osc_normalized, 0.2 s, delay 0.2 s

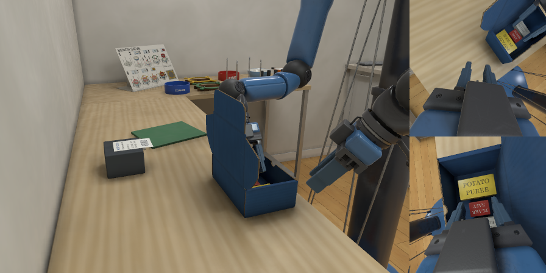R 517 4 59, 10 57 -82, 99 -17 0, 62. L 538 243 151, 34 -48 -81, -82 -58 0, 30. Base. Camera 969 592 432, -45 -82 -35, -88 48 -1

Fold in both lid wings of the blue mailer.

[-0.046, -0.188, 0.150, -0.003, -0.003, -0.175, -0.32, 0.000, 0.000, 0.000, 0.000, 0.000, 0.000, 0.36, 0.000, 0.000, 0.000]
